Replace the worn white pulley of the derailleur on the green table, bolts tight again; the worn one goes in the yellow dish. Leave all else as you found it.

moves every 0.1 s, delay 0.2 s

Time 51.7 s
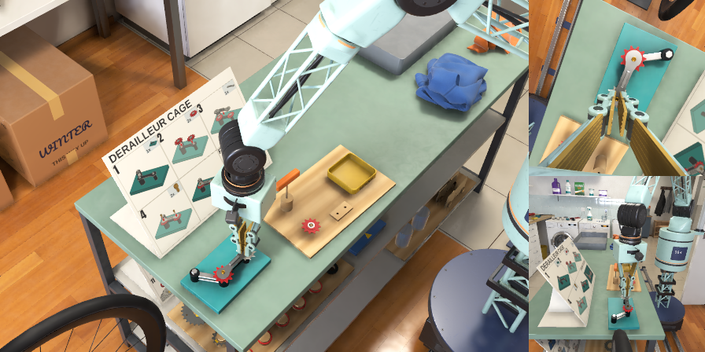C550 R499828469500600500405500530006e571651483

R500500500500460499500
R500500500499459500500
R500500500499460501500
R500500500501460500500
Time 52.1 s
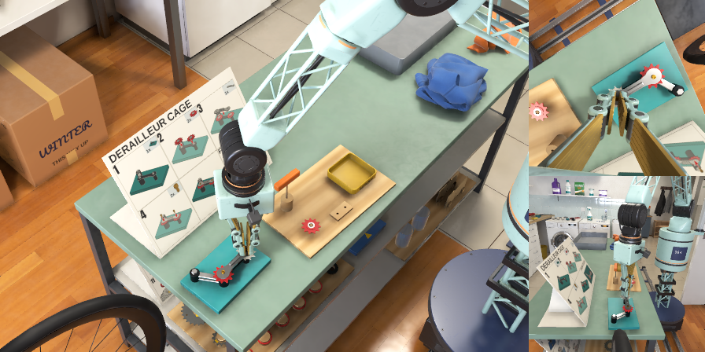C550 R498828469501600500403500476006e571652483

R500500500502459499500
R500500499500459499500
R500500499499460501500
R500500500499460501500
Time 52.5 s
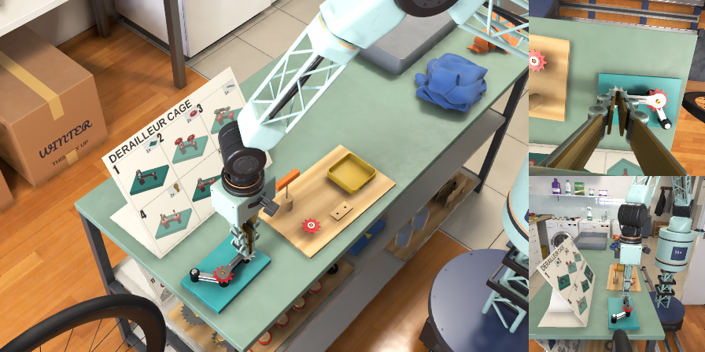C550 R498828469501600500441501419006e571652482

R500500500500462500500
R500500500501477499500
R500500500501492500510
R500500500500499500506
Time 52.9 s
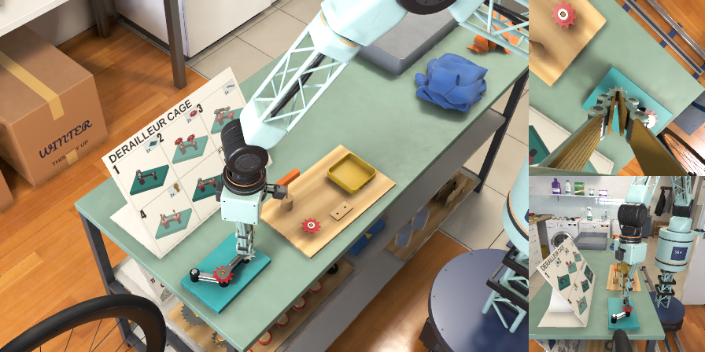C550 R498828469500600500488500401006e571651483

hold
hold
R501500500500503500500
R500500500500517500500
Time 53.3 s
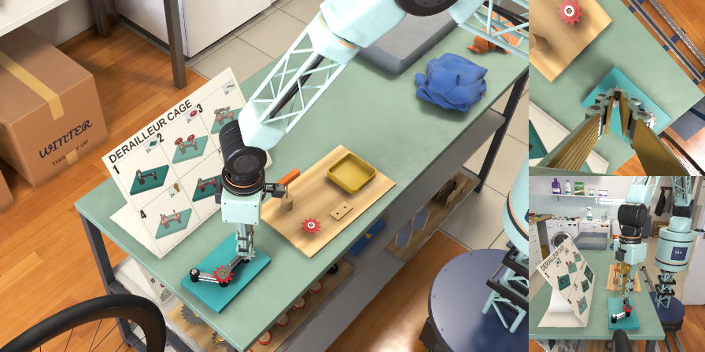C550 R498828469500600500489500401012e571651483

R500500500500533501500
R500500500500540501500
R500500499500541500500
R499500500500540500500
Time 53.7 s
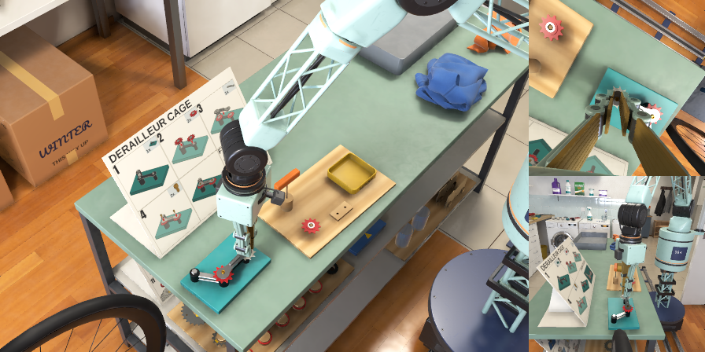C550 R499828469500600500456500410012e571651483

R500500500500540500500
R500500500500540500500
R500500500500541500500
R500500500500541500500
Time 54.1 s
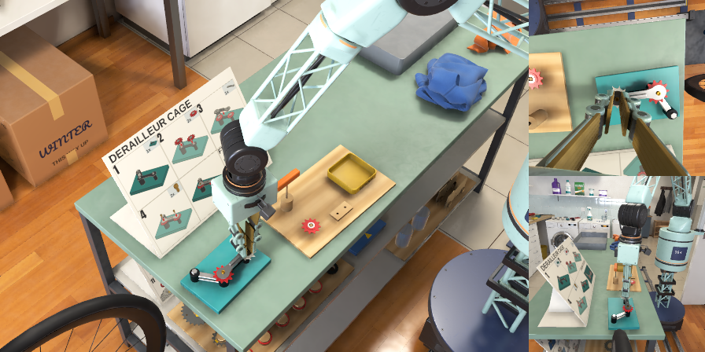C550 R499828469500600500409500459012e571651483

R500500500500540500500
R500500500500540500500
R500500500500540500500
R500500500500540500500
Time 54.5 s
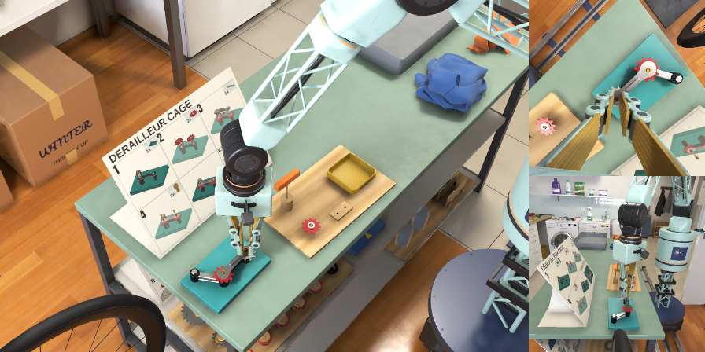C550 R498828469500600500402500520012e571651483

R500500500500540500500
R500500500500541500500
R500500500500541500500
R500500500500540500500
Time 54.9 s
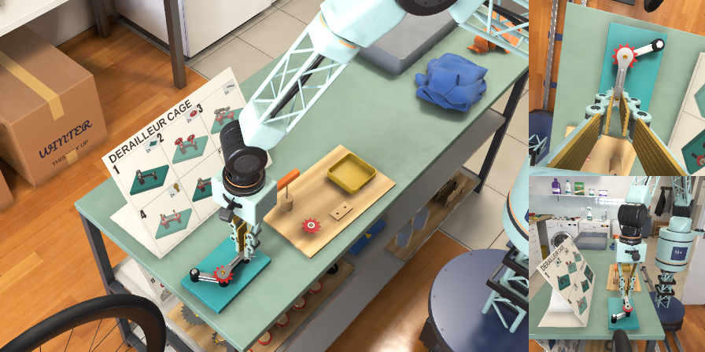C550 R499828469500600500432500574012e571651483

R500500500500540500500
R500500500500540500500
R500500500500540500500
R500500500500541500500
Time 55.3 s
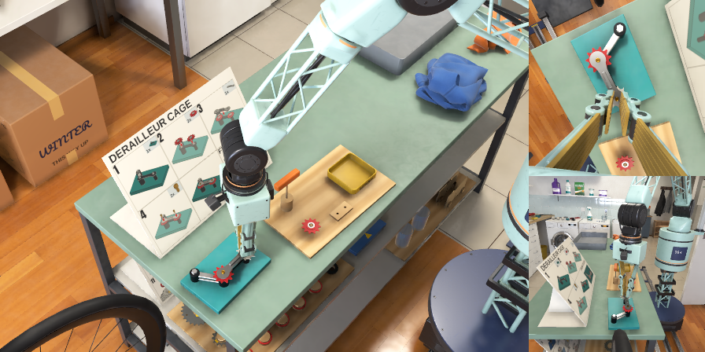C550 R499828469500600500487500599012e571651483

R500500500500541500500
R500500500500540500500
R500500500500540500500
R500500500500540500500
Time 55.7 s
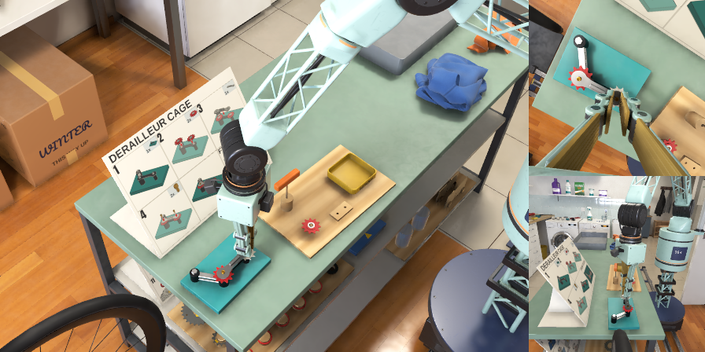C550 R498828469500600500541500591012e571651483

R500500500500540500500
R500500500500540500500
R500500500500541500500
R500500500500541500500
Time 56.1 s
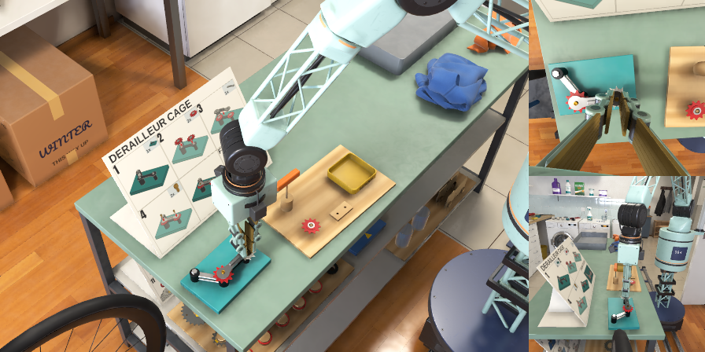C550 R499828469500600500586500551012e571651483

R500500500500540500500
R500500500500540500500
R500500500500540500500
R500500500500540500500
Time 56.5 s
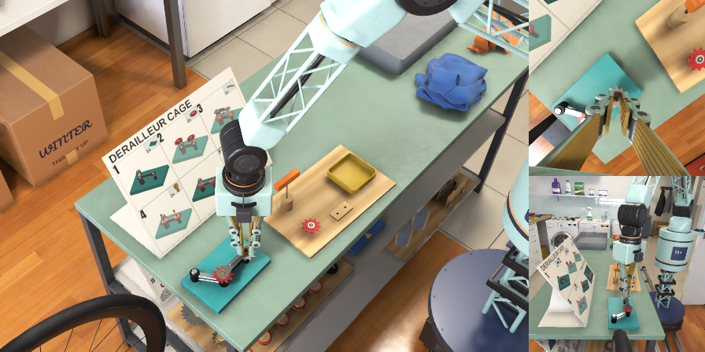C550 R498828469500600500599500483012e571651483

R500500499500541500500
R500500500500538500500
R500500500500523500500
hold
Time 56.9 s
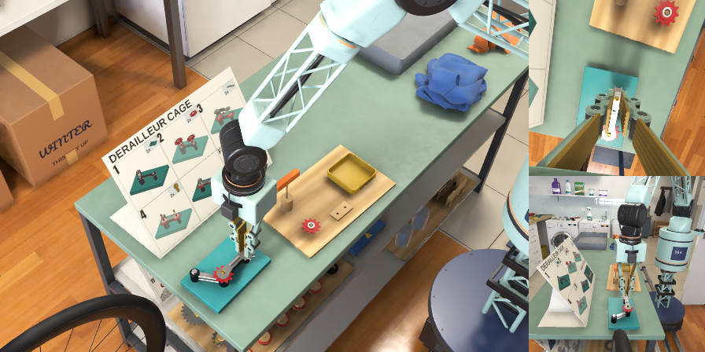C550 R498828469500600500576500434012e571651483

hold
R500500500500500500488
hold
hold
hold
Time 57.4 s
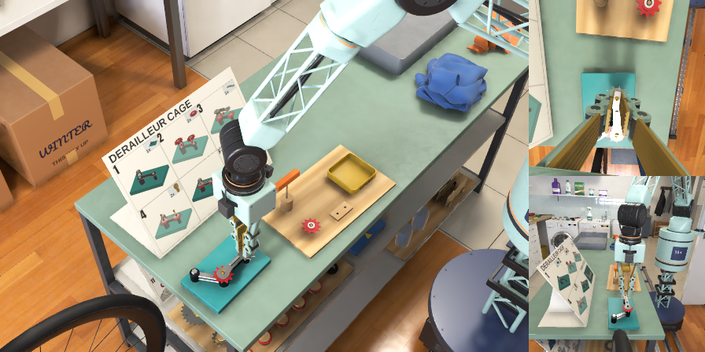C550 R498828469500600500566500425012e571651483

hold
hold
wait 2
R500500500500482500500
R500500500500465500500
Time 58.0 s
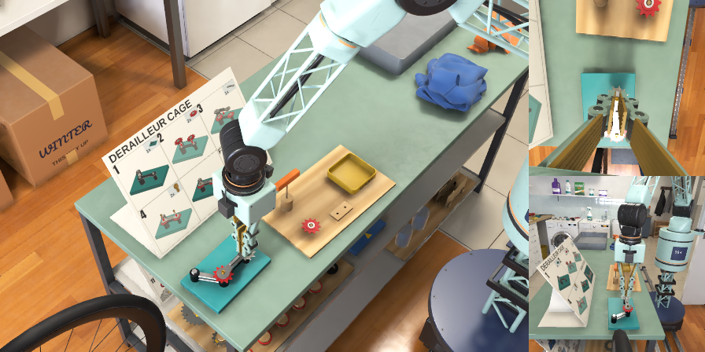C550 R498828469500600500566500425006e571651483

R500500500500460500500
R500500500500460500500
R500500500500459500500
R500500500500459500500
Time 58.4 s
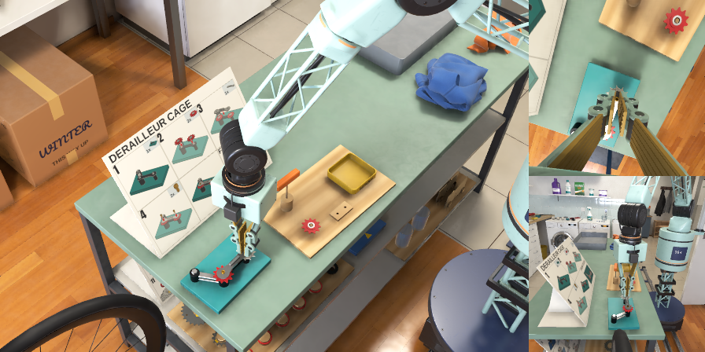C550 R498828469500600500594500465006e571651483

R500500500500460500500
R500500500500460500500
R500500500500459500500
R500500500500459500500
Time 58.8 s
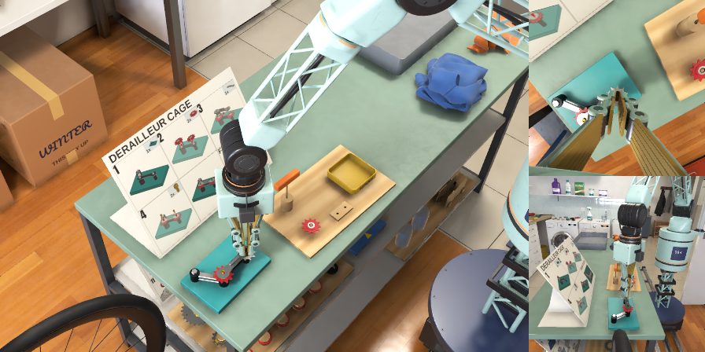C550 R499828469500600500596500526006e571651483

R500500500500460500500
R500500500500460500500
R500500500500460500500
R500500500500460500500
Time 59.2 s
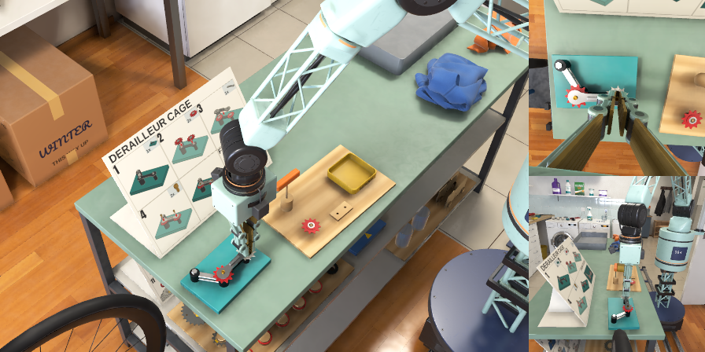C550 R499828469500600500569500573006e571651483

R500500500500460500500
R500500500500459500500
R500500500500460500500
R500500500500460500500
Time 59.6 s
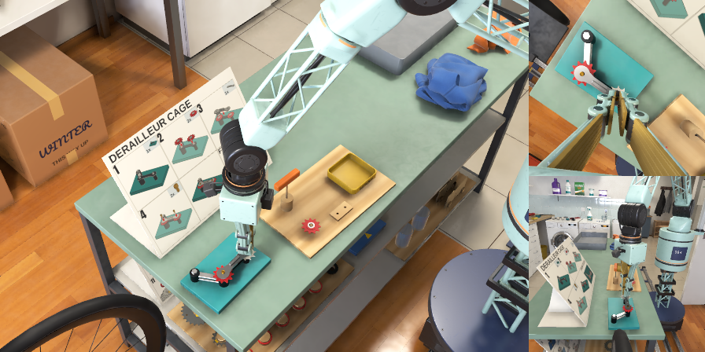C550 R499828469500600500506500600006e571651483

R500500500500459500500
R500500500500459500500
R500500500500460501500
R500500500500460500500
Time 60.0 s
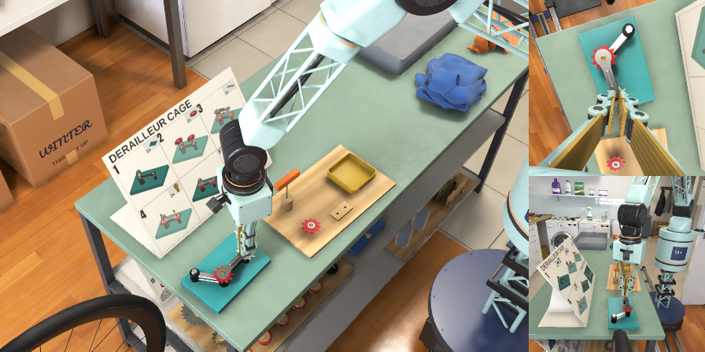C550 R499828469500600500446500584006e571651483

R500500499500460500500
R500500499500460500500
R500500500500459500500
R500500500500459500500
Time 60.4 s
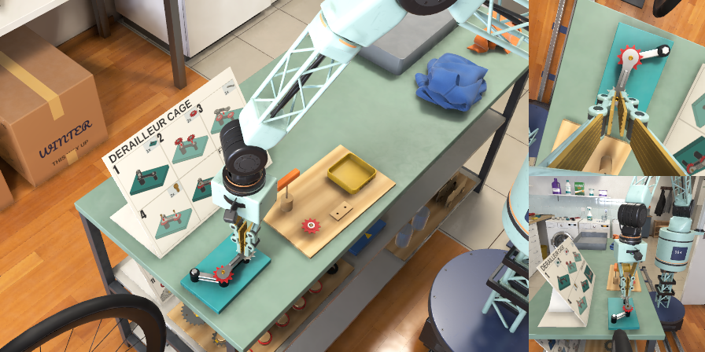C550 R499828469500600500411500545006e571651483

R500500500500460500500
R500500499500460500500
R500500499500460500500
R500500499500460500500
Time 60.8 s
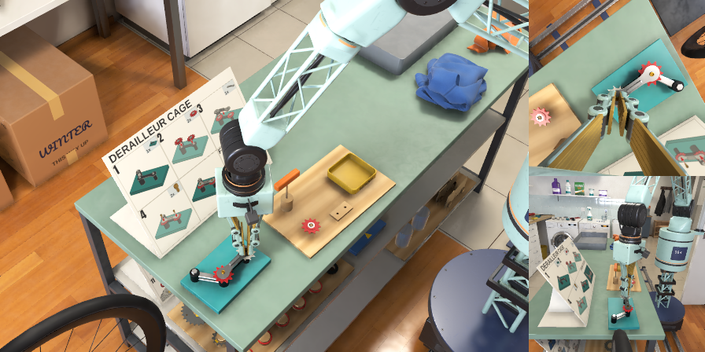C550 R498828469500600500401500484006e571651483

R500500500500460500500
R500500500500459500500
R500500500500459500500
R500500500500460500500
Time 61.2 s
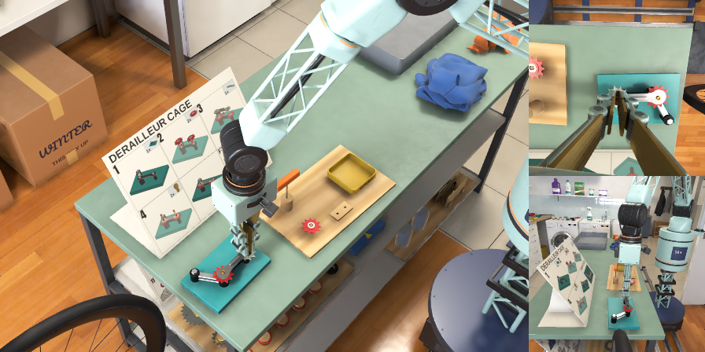C550 R498828469500600500435500424006e571651483

R500500500500463500500
R500500500500477500500
R500500500500492500510
R500500500500499500506
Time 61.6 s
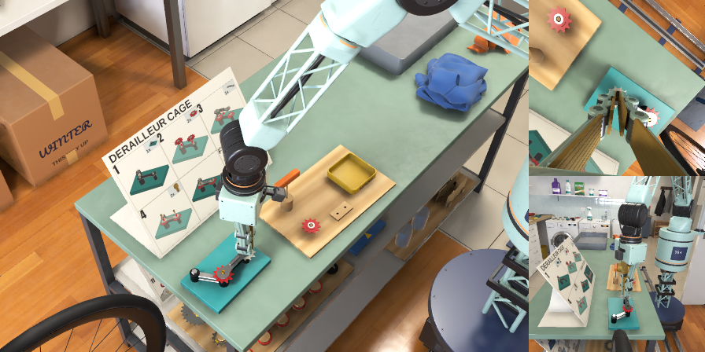C550 R498828469500600500482500402006e571651483

hold
hold
R500501499500503499500
R500500500500517500500
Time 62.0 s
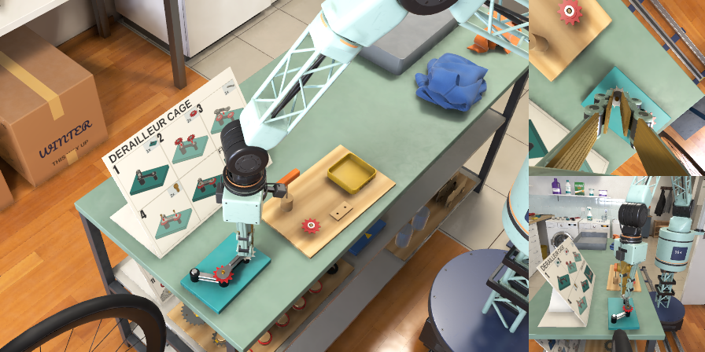C550 R498828469499600500489500401012e571651483

R500500500500533500500
R501500500500540500500
R500500500500541500500
R500500500500540500500
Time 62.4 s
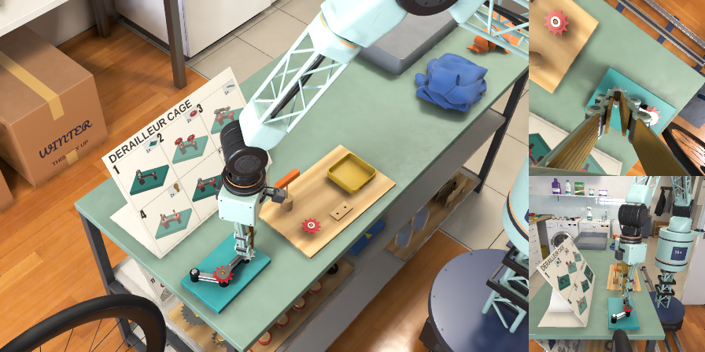C550 R499828469500600500464500407012e571651482

R500500500500540500500
R500500500500541500500
R500500500500541500500
R500500500500540500500
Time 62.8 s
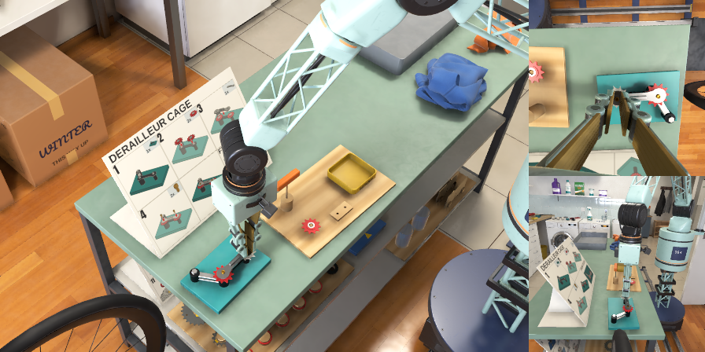C550 R499828469500600500412500452012e571651483

R500500500500540500500
R500500500500541500500
R500500500500540500500
R500500500500540500500
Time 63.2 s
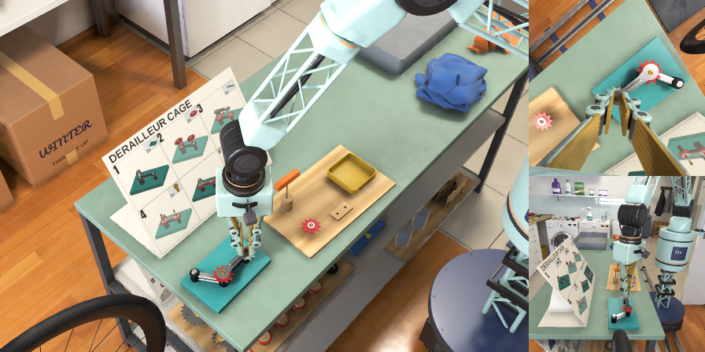C550 R499828469500600500401500513012e571651483

R500500500500540500500
R500500500500540500500
R500500500500541500500
R500500500500541500500
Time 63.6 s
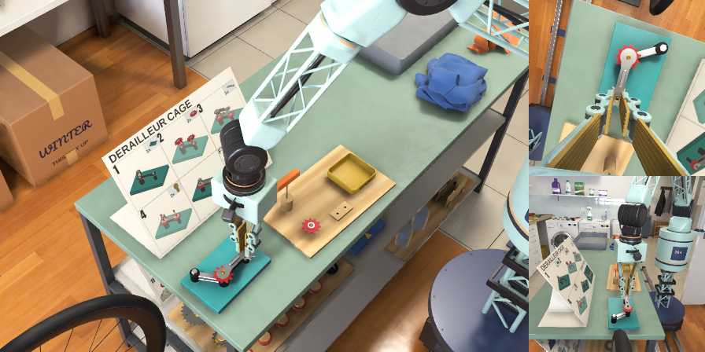C550 R499828469500600500421500562012e571651483

R500500500500540500500
R500500500500540500500
R500500500500540500500
R500500500500540500500
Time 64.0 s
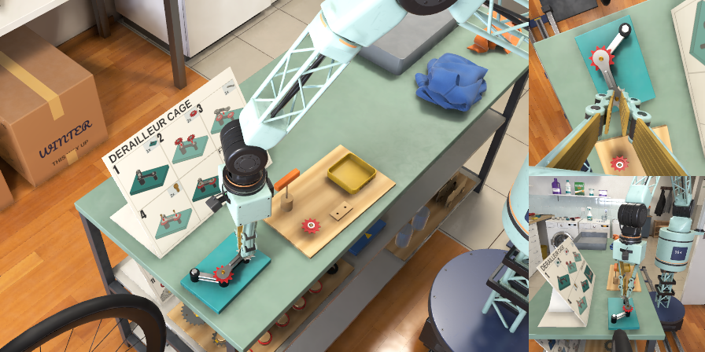C550 R499828469500600500480500598012e571651483

R499500500500541500500
R500500500500541500500
R500500500500540500500
R500500500500540500500
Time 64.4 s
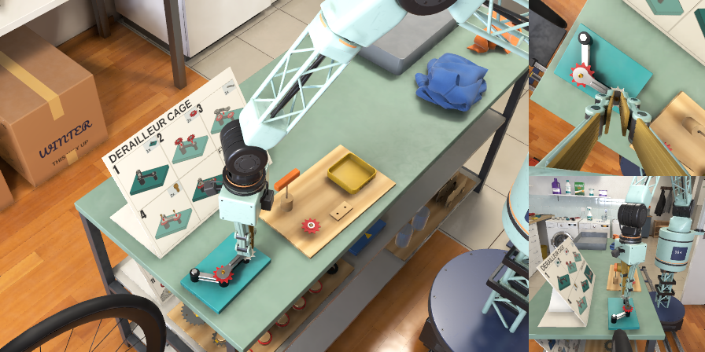C550 R498828469500600500534500594012e571651483

R500500499500540500500
R500500499500540500500
R500500500500541500500
R500500501500541500500
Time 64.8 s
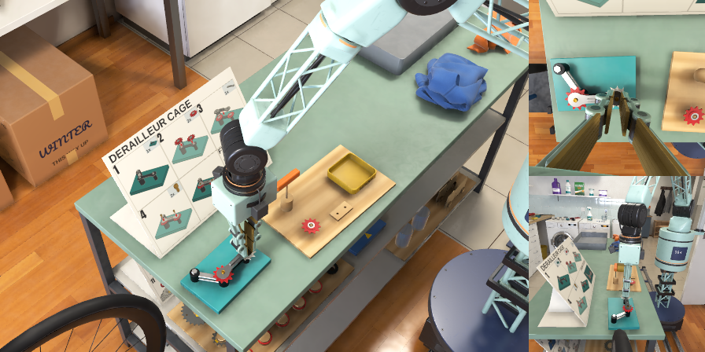C550 R499828469500600500586500551012e571651483

R500500500500540500500
R500500500500540500500
R500500500500540500500
R500500500500541500500
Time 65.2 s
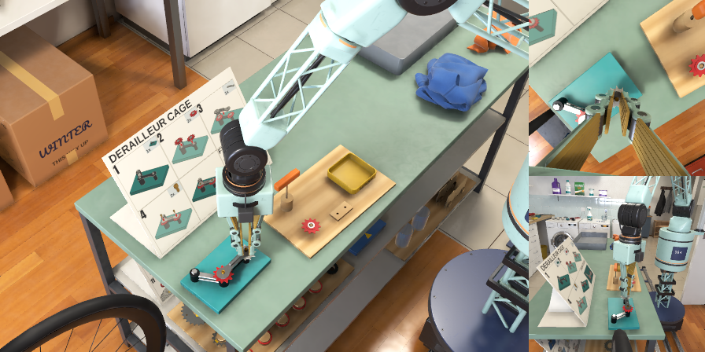C550 R498828469500600500600500498012e571651483

R500500500500540500500
R500500500500537500500
R500500500500523500500
R500500500500508500500
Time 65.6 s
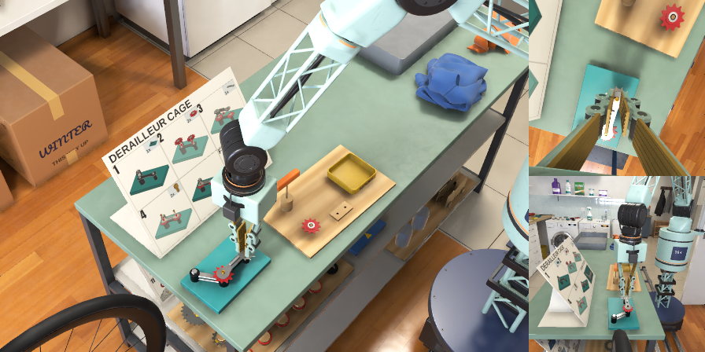C550 R498828469500600500576500435012e571651483

hold
R500500500500499500488
hold
hold
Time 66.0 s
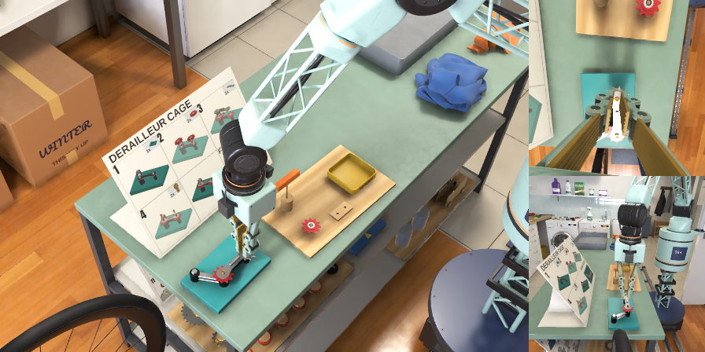C550 R498828469500600500566500425012e571651483

hold
hold
hold
hold
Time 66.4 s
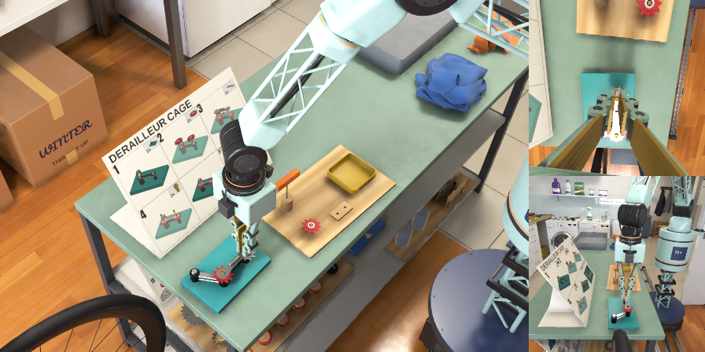C550 R498828469500600500566500425007e571651483

hold
R500500500500483500500
R500500500500466500500
R500500500500460500500
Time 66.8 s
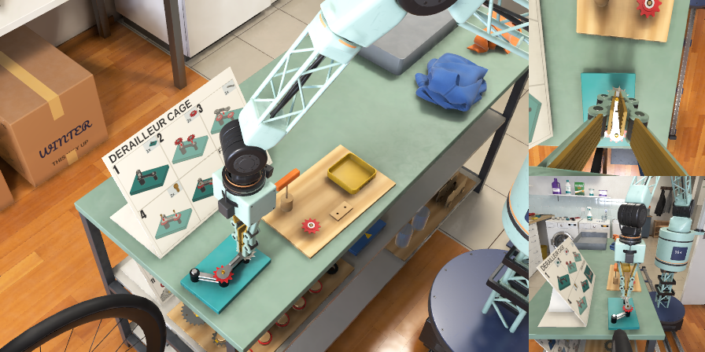C550 R498828469500600500569500427006e571651483

R500500500500459500500
R500500500500459500500
R500500500500460500500
R500500500500460500500
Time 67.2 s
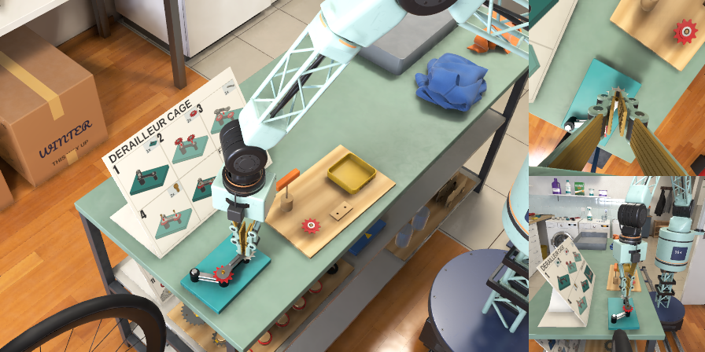C550 R498828469500600500596500473006e571651483

R500500500500460500500
R500500500500460500500
R500500500500460500500
R500500500500459500500
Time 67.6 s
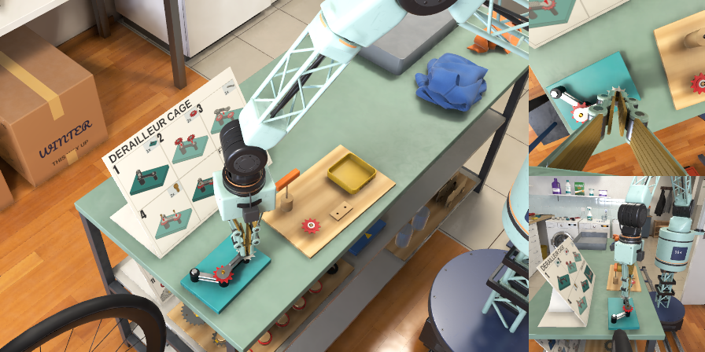C550 R499828469500600500591500541006e571651483

R500500500500459500500
R500500500500460500500
R500500500500460500500
R500500500500460500500
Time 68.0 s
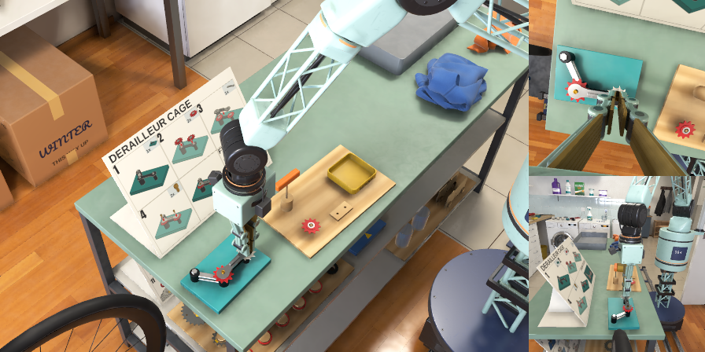C550 R499828469500600500556500583006e571651483

R500500500500460500500
R500500500500459500500
R500500500500459500500
R500500500500460500500
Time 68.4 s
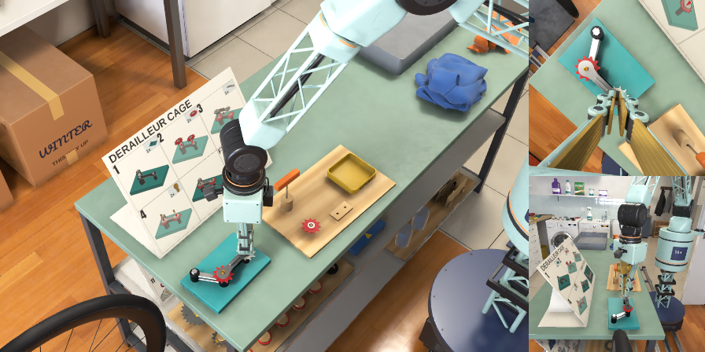C550 R499828469500600500498500600006e571651483

R500500500500460500500
R500500500500460501500
R500500500500459501500
R500500500500459500500
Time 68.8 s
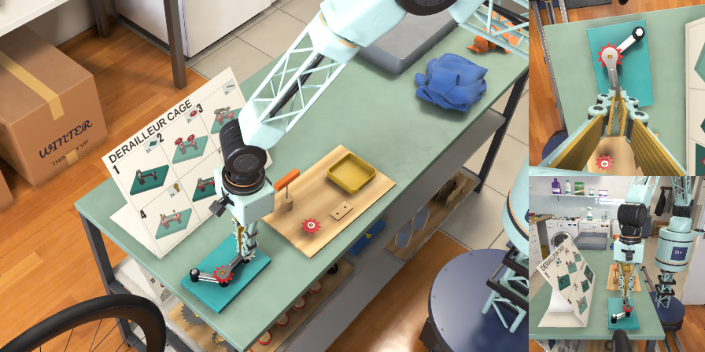C550 R499828469500600500440500580006e571651483

R500500500501460499500
R500500500500460500500
R500500500500460501500
R500500500500460500500
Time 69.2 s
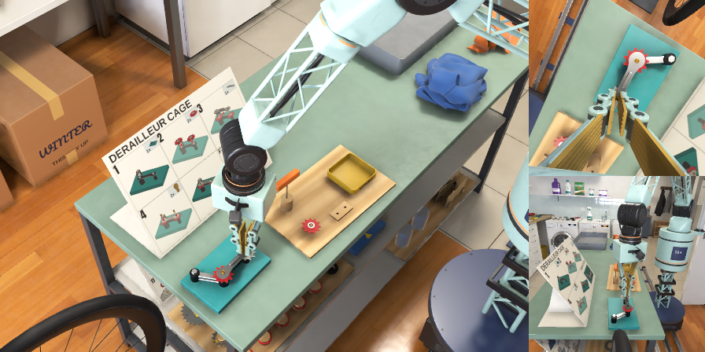C550 R498828469501600500403501523006e571651483

R500500499501459500500
R500500500500459500500
R500500500499460500500
R500500500500460500500
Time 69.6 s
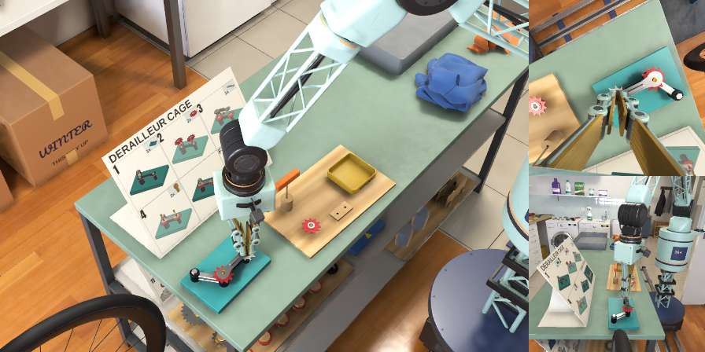C550 R498828469500600500405500469006e571651482

R500500500501460500500
R500500500501460500500
R500500500500459500500
R500500500499462500500
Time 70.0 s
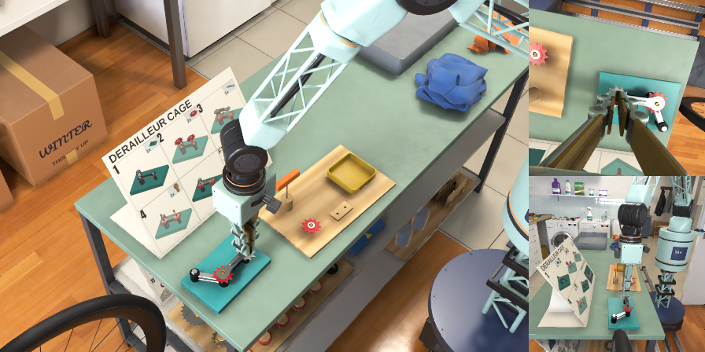C550 R499827469500600500441500419006e571651483

R500499500499477500500
R500497500
R500497500500499500500
R500499500
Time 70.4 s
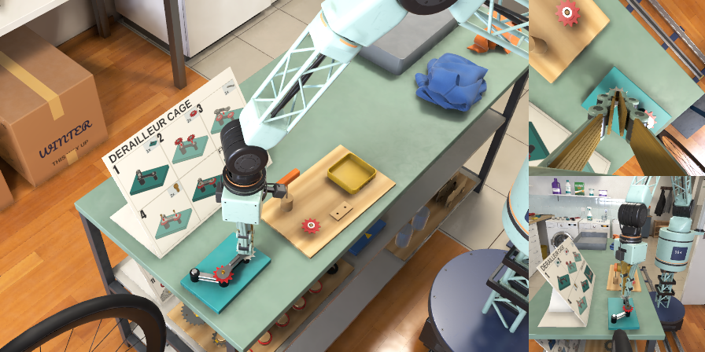C550 R499827469500600500488500401006e571651483

hold
hold
R502489501500502500500
R505479503500506500500
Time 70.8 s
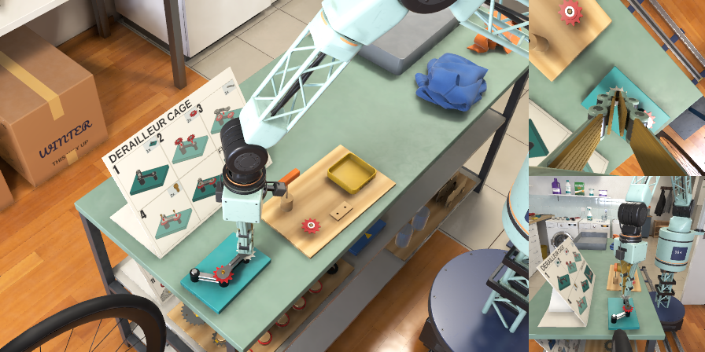C550 R499827469500600500489500401006e572651483

R517480511500519500500
R528490518500531499500
R534497522500537499500
R534498522500538499500
